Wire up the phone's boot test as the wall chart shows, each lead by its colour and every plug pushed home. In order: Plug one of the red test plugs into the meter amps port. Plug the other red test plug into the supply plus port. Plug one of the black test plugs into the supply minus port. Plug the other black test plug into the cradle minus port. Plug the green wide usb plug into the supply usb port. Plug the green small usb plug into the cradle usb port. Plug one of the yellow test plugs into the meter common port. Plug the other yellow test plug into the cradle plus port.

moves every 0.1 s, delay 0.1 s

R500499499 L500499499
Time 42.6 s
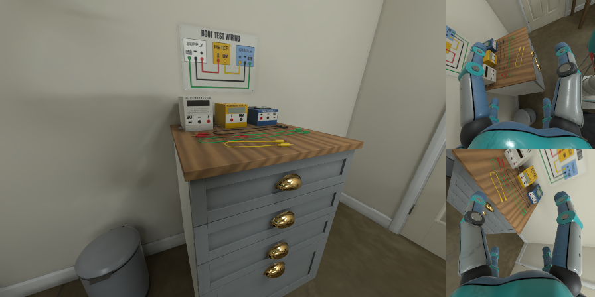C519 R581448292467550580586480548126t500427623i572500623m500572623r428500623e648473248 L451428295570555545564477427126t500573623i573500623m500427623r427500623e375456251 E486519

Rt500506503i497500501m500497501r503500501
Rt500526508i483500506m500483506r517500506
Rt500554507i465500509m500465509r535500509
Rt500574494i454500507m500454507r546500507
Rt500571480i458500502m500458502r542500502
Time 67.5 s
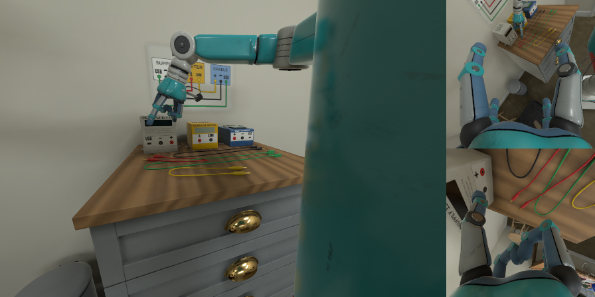C513 R453503369461592505487500401126t500428623i507500574m500571623r495500574e546457358 L418430241520555581597477492126t500573623i573500623m500427623r427500623e393458157 E442513

R496507504500500501500t500516500m500489500
R496507504t500519500m500489500
R496507503t500518499m500488500r409500534
R495509504500499501500t500513498m500489500
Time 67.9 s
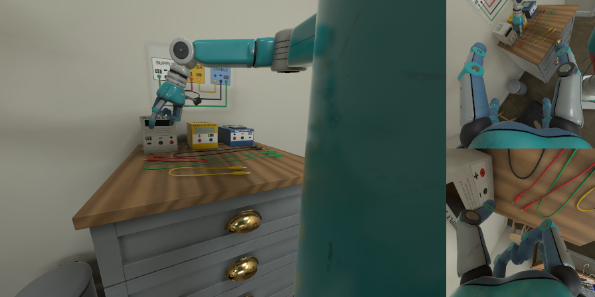C513 R451506371460592505487500401094t500449624i507500574m500557623r495500574e544459358 L418430241520555581597477492126t500573623i573500623m500427623r427500623e393458157 E442513

R494511506t500504500m500489500r409500535
R494513507501500502500t500496500m500488496
R493513507501500502500t500494501i589500534m500488494
R493513506t500494500m500488490
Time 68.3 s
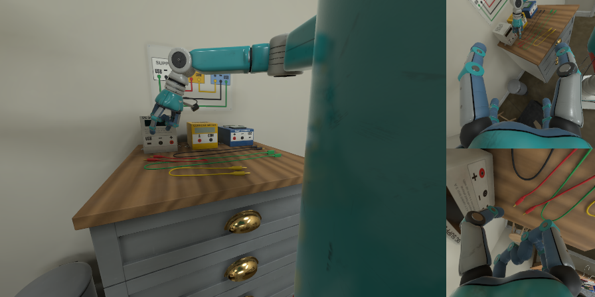C513 R448513374458591505488500401073t500454623i507500574m500540620r495500574e541462359 L418430241520555581597477492126t500573623i573500623m500427623r427500623e393458157 E442513

R493512506500500501500t500496500i589500535m500488491
R494512506t500485500m500489494
R495510506500499502500m500489497
R494510505t500488500m500491499
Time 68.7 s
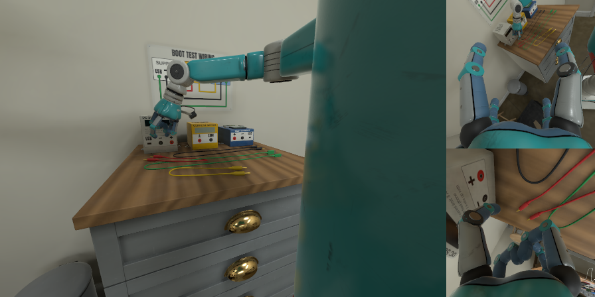C513 R445518376457590505488500401071t500444624i507500574m500528612r495500574e538465359 L418430241520555581597477492126t500573623i573500623m500427623r427500623e393458157 E442513

R495509505501500501500t500496500m500494499r410500535
R496508504t500509501i586500537m500493495r412500537
R496506503500500501500t500501500i589500535m500495500r410500536
R497505502t500505500m500496501
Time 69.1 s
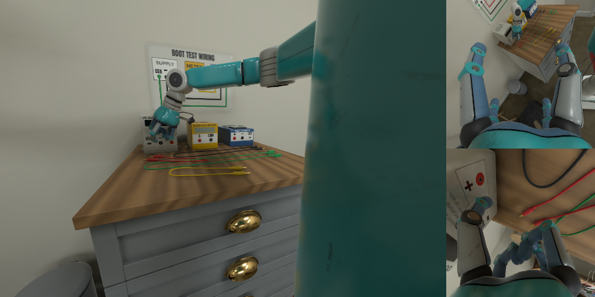C513 R442522378456590505488500401065t500441624i507500574m500519609r495500574e536468359 L418430241520555581597477492126t500573623i573500623m500427623r427500623e393458157 E442513

R498504503t500502499i588500535
R498504502m500497500
R499503501t500503499m500498500
hold
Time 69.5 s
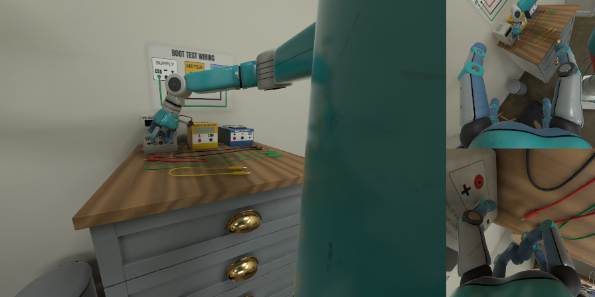C513 R441524380455589505489500401059t500444623i507500574m500516611r495500574e535469359 L418430241520555581597477492126t500573623i573500623m500427623r427500623e393458157 E442513

Rt500499502i587500536m500493496r411500537
Rt500490500i588500535m500499500r410500536
Rt500499500
R501497498t500503499
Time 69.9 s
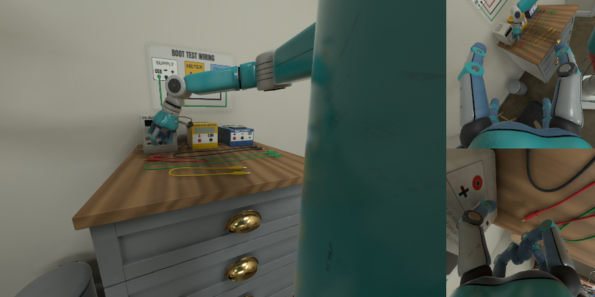C513 R441525380455589505489500401059t500440624i507500574m500513610r495500574e535469359 L418430241520555581597477492126t500573623i573500623m500427623r427500623e393458157 E442513

R503493493m500502501
R505489487
R507485480
R509483476500500501500t500499501m500498499e515485499
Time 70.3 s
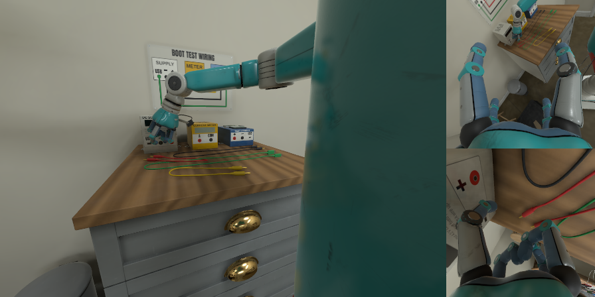C513 R443521375455589505488500401056t500445623i507500574m500515611r495500574e538467359 L418430241520555581597477492126t500573623i573500623m500427623r427500623e393458157 E442513

R510480473t500505502i585500538m500488492r413500538
R511479472t500519501i581500541m500480484r417500542
R510482475t500490499i582500541m500503502r417500541
R508485480t500493498i588500535r410500536
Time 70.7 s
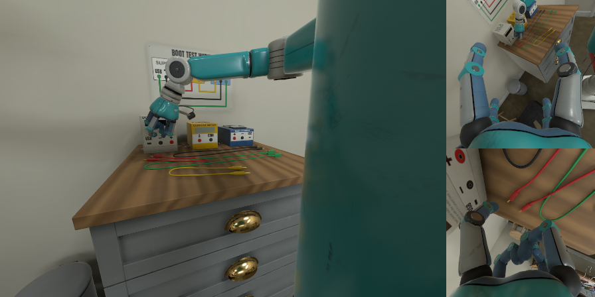C513 R447514365455589505488500401034t500455625i507500574m500502602r495500574e544461359 L418430241520555581597477492126t500573623i573500623m500427623r427500623e393458157 E442513

R505489485t500492498m500513509
R504492490t500501499
hold
Rt500501500
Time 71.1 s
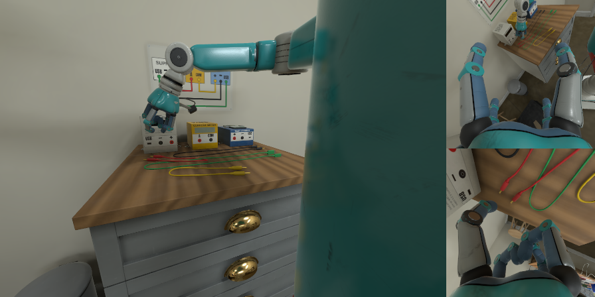C513 R449510359455589505488500401056t500445623i507500574m500514611r495500574e545459358 L418430241520555581597477492126t500573623i573500623m500427623r427500623e393458157 E442513

Rt500499500m500499499
Rt500505502i585500538m500488492r413500538
Rt500514502i580500542m500483487r418500542
Rt500509502i578500543m500493499r417500541
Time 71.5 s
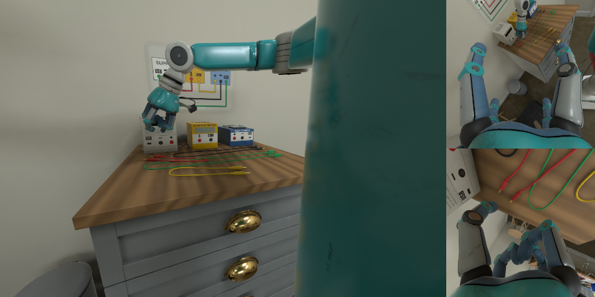C513 R449510359455589505488500401042t500450625i507500574m500506605r495500574e545459358 L418430241520555581597477492126t500573623i573500623m500427623r427500623e393458157 E442513

Rt500491501i584500539m500529520r414500539
Rt500474499i587500536m500564523r412500537
Rt500477498i583500540r416500541
Rt500485497i582500541m500545500r413500538
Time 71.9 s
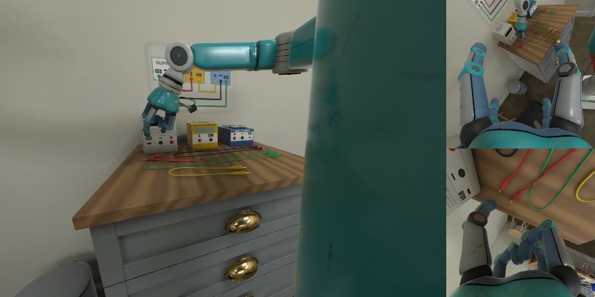C513 R449510359455589505488500401104t500434625i507500574m500551628r495500574e545459358 L418430241520555581597477492126t500573623i573500623m500427623r427500623e393458157 E442513

Rt500494498i587500536m500522495r416500541
Ri583500540r415500540
Ri582500541
Ri586500537
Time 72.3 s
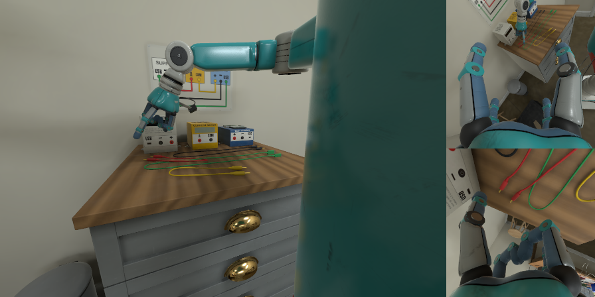C513 R449510359455589505488500401126t500428624i507500574m500572623r495500574e545459358 L418430241520555581597477492126t500573623i573500623m500427623r427500623e393458157 E442513

Ri583500540
Ri581500541
Ri586500537
Ri583500540
